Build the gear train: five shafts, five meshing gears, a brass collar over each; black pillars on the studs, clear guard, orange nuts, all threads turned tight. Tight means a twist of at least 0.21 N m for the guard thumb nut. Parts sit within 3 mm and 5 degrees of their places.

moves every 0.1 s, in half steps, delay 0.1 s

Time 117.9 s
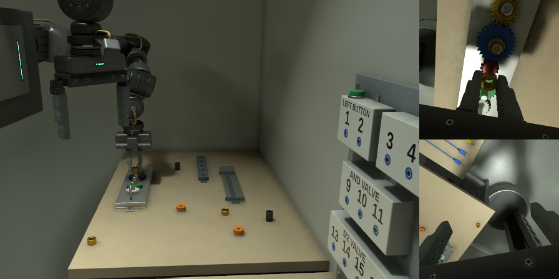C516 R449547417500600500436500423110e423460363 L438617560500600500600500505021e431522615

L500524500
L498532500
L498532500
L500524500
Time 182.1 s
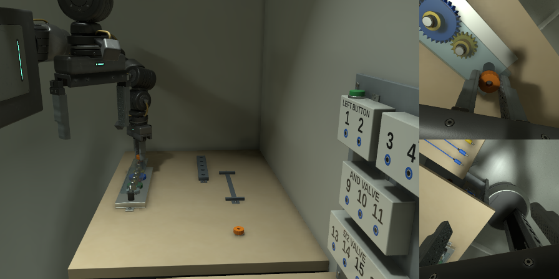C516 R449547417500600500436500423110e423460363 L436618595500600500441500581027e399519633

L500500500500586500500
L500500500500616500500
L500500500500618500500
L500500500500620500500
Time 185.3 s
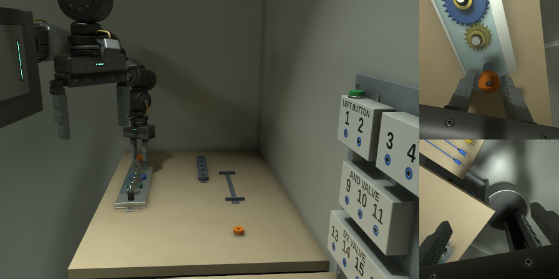C516 R449547417500600500436500423110e423460363 L436618595500600500412500547037e400518633

L500500500500494500500
L500500500500454500500
L500500500500410500500
L500500500500380500500
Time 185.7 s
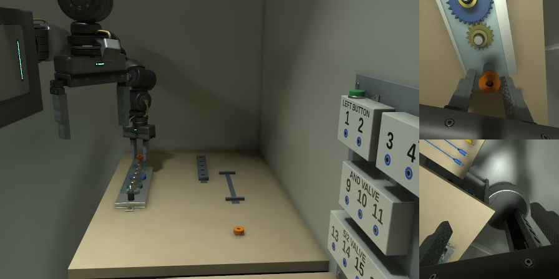C516 R449547417500600500436500423110e423460363 L436618595500600500406500533037e400518633

L498500500500374500500
L500500500500374500500
L498500500500374500500e500496502
L500500500500372500500
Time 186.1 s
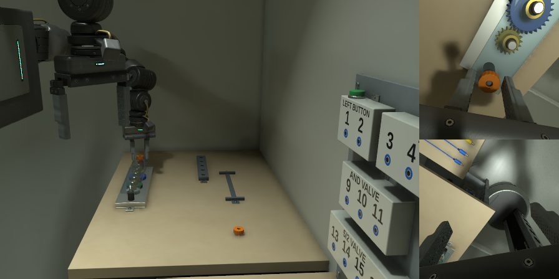C516 R449547417500600500436500423110e423460363 L436618595500600500411500454037e400519633

L500498498500372498500
L500500500500374500500
L500500500500376500500
L500500500500374500500
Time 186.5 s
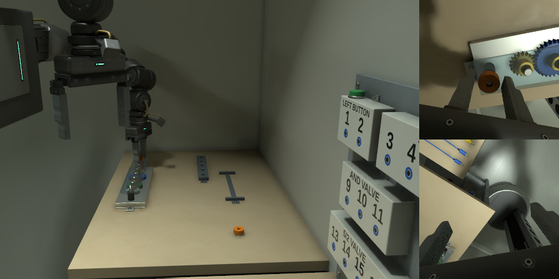C516 R449547417500600500436500423110e423460363 L436618595500600500474500403037e399518633

L500498500500372500500
L500500500500374500500e504494499
L500500500500374500500
L500500498500372500500
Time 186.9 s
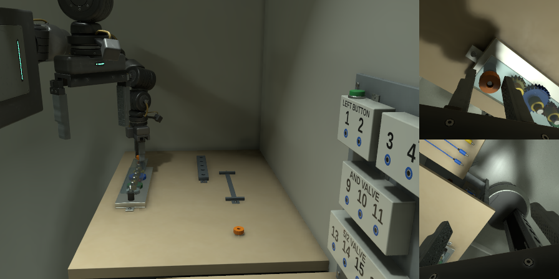C516 R449547417500600500436500423110e423460363 L436618595500600500554500416037e399519633

L498500500500374500500
L498500500500374500500
L500500500500380500500
L500500500500420500500
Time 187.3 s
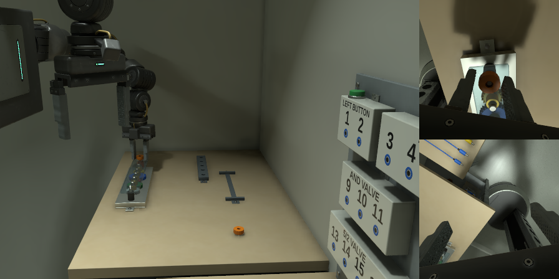C516 R449547417500600500436500423110e423460363 L436618595501600500599499483037e399519633

L500500500500464500500
hold
L500498500500500500463
hold
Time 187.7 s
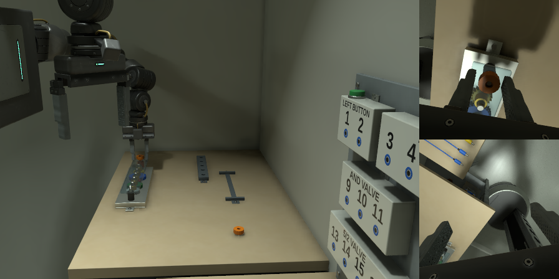C516 R449547417500600500436500423110e423460363 L436618595500600500600500508037e399519633

hold
hold
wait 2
L500500500500544500500
L500500500500588500500
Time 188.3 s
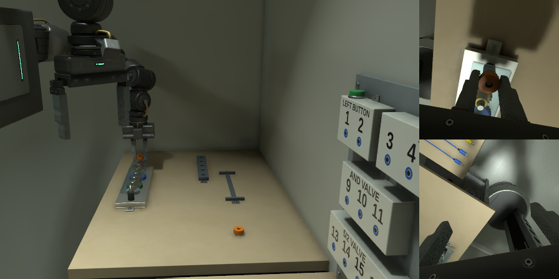C516 R449547417500600500436500423110e423460363 L436618595501600500600499508027e399519633

L500500500500616500500
L500500500500620500500e504494499
L500500500500620500500
L500500500500622500500
